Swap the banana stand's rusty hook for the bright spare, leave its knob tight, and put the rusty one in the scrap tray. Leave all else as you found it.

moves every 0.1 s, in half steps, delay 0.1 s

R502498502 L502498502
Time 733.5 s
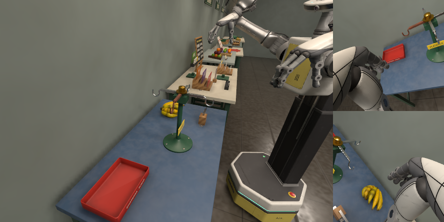C529 R578527505500600500400500499104t509490633i525612635m507613635r489613631e616495590 L598541371500600500600500501104t509510633i525388635m506387635r489387631e691536335

B501502499
B503507497
B505515493
L502500498 B508523490
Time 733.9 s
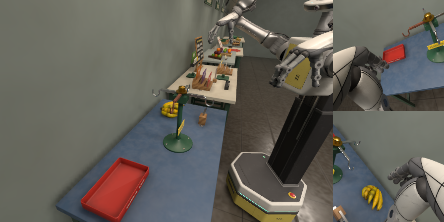C529 R578527505500600500400500499104t509490633i525612635m507613635r489613631e616495589 L596541370500600500600500500104t509510633i525388635m506387635r489387631e690536334

R502500496 B511530487
B513537484
B516543481
B518548478
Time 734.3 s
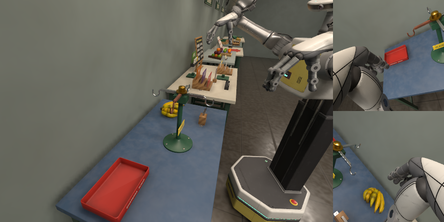C529 R573527495500600500400500505104t509490633i525612635m507613635r489613631e615495577 L584541359500600500600500495104t509510633i525388635m506387635r489387631e675536318

B520552476
B521557474
B523560473
B524563472
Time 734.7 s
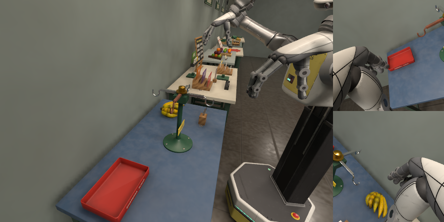C529 R564527481500600500401500512104t509490633i525612635m507613635r489613631e613495560 L565541345500600500599500488104t509510633i525388635m506387635r489387631e652536298

B524565471
B524565470
B525565470
B525564471
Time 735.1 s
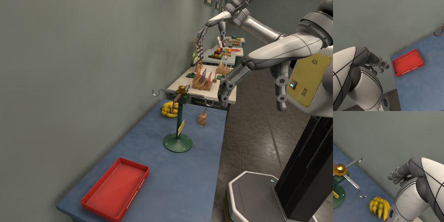C529 R554527468500600500402500520104t509490633i525612635m507613635r489613631e610495545 L545541332500600500598500480104t509510633i525388635m506387635r489387631e632536281

B524562472
B522559474
B521556475
B519551477
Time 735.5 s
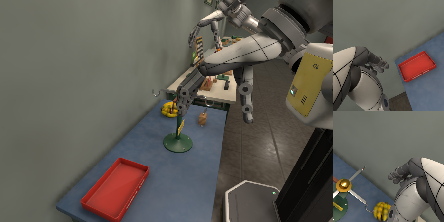C529 R541527454500600500404500529104t509490633i525612635m507613635r489613631e603495523 L519541320500600500596500471104t509510633i525388635m506387635r489387631e597536258

B517546479
B515540482
B513534484
R504498504 B510528487
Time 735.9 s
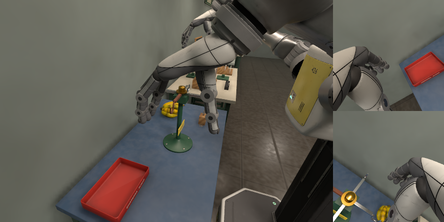C529 R533527446500600500406500534104t509490633i525612635m507613635r489613631e600495514 L504541314500600500594500466104t509510633i525388635m506387635r489387631e581536249

B507521491
B504513495
hold
hold
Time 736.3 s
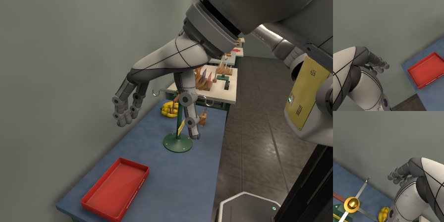C529 R529527443500600500407500536104t509490633i525612635m507613635r489613631e597495508 L497541311500600500593500463104t509510633i525388635m506387635r489387631e570536243

hold
hold
hold
hold
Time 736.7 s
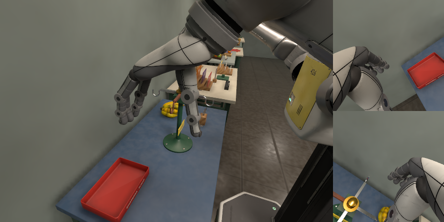C529 R530527443500600500407500536104t509490633i525612635m507613635r489613631e597495507 L498541311500600500593500464104t509510633i525388635m506387635r489387631e570536243

hold
hold
hold
hold
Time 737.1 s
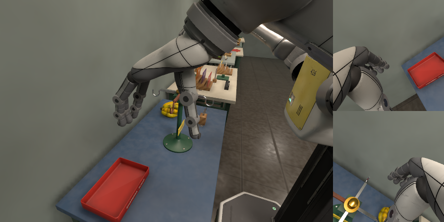C529 R530527443500600500407500536104t509490633i525612635m507613635r489613631e597495507 L498541311500600500593500464104t509510633i525388635m506387635r489387631e570536243

hold
Lr500501500
Lr499519501
Lr499551488
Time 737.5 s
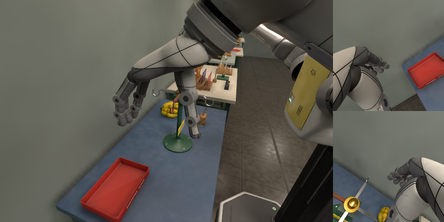C529 R530527443500600500407500536104t509490633i525612635m507613635r489613631e597495507 L498541311500600500593500464104t509510633i525388635m506387635r488392632e570536243

Li501500500r500566456
Lr501545445
Lr502517458
Lr501501482
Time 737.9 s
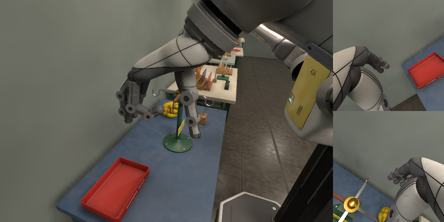C529 R530527443500600500407500536104t509490633i525612635m507613635r489613631e597495507 L498541311500600500593500464104t509510633i526388635m506387635r488456583e570536243

Lr501501493
Lr500500496
Rr500499500
Rr499481501
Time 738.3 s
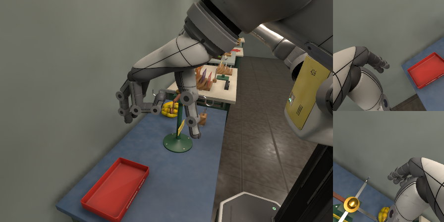C529 R530527443500600500407500536104t509490633i525612635m507613635r489613631e597495507 L498541311500600500593500464104t509510633i526388635m506387635r489457572e570536243

Rr499449488
Ri501500500r500434456
Rr501455445
Rr502483458
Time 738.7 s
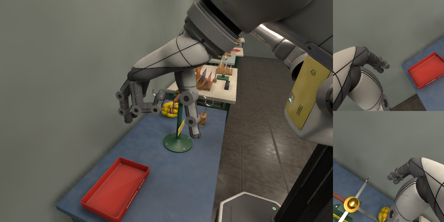C529 R530527443500600500407500536104t509490633i525612635m507613635r488549603e597495507 L498541311500600500593500464104t509510633i526388635m506387635r489457571e570536243

Rr501499481
Rr501500493
R504500504t500503501i500498501m500499500 L504498502t500497501i500502501m500501500
R511506513t501507501i500495501m500495500 L505500514500506500500t501493501i500505501m500505500
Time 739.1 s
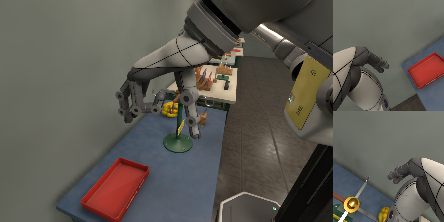C529 R530527443500600500407500536104t509490633i526612635m507612635r490543572e597495508 L498541311500600500593500464104t509510633i526388635m506388635r489457571e570536243

R520512526t502510501i500491501m500492500 L509502529500512500500t502490501i500509501m500508500
R532522545t502510500i500492499m500490500 L512502551500520500500t502490500i500508499m500510500
R541532561t501509499i500497498m500489500 L516504567500528502500t501491499i500503498m500511500
R550538572t501509500m500489500 L519506579500534502500t501491500m500511500
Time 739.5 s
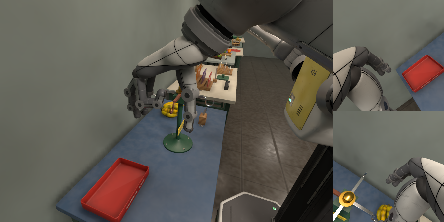C529 R534531450500600500407500536084t511502634i525600637m506603635r490543572e602497512 L499542319501600500588499453084t511498634i525400637m506397635r489457571e569533244

R553542578t502509500i500497499m500489500 L519508585500536500500t502491500i500503499m500511500
R555544580t502510500i500493500m500489500 L517508587502538500500t502490500i500507500m500511500e470462523
R555544582t502510500i500490500m500489500 L517510587502538500500t502490500i500510500m500511500e440512531
R553544580t502510500i500490500m500489500 L517510587502538500500t502490500i500511500m500511500
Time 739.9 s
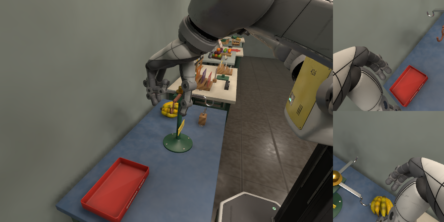C529 R546541467500600500407500536062t512513634i525595636m506589635r490543572e619504525 L502544337500600499572499431062t512487634i525405635m506411635r489457571e566523248

R553544578t501509500i500490500m500494500 L517510587502538500500t501491500i500511500m500506500
R553548576t500502500i500489500m500495500 L517510587502538500500t500498500i500511500m500505500
R552554574500502500500t500502500i500494500m500496500 L519508587502538502500t500498500i500505500m500504500
R548564568t500502500i500495500 L519508587502538502500t500498500i500505500
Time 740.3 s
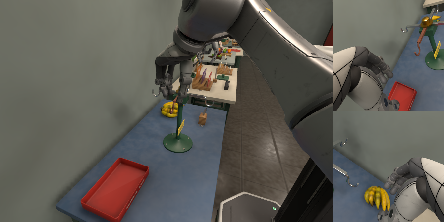C529 R556551484500600500407500536043t514521634i525582636m506580635r490543572e642510532 L506547356500600499550499413043t514479634i525419636m506421635r489457571e548533258

R541574561t500501500i500498500m500499500 L517510587502536500500t500499500i500502500m500501500
R534584549t501512498i499492499m500494498r500500498 L515510585500536500500t501488498i499508499m500506498r500500498
R527590540t500501500i500498500m501500500r500500499 L515510583500538500500t500499500i500502500m501500500r500500501
R520596528t500506499i500496499m500497499 L517510583502538500500t500493499i500504499m500503499r500499500
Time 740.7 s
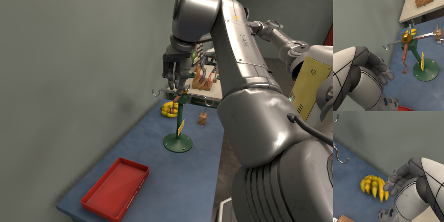C529 R565571497500600500407500537030t515529633i525575635m507574634r490543571e664514533 L509550377500600499520499402030t515471633i525425635m507426634r489457570e530541278

R516598521t499496501i501502500m500503501 L519510583502536500500t499504501i501498500m500497501r500500501
R513600515e499524506 L517510583502536500500
R511600511e489524507 L517510583502536500500
R509592507 L517510583502536500500
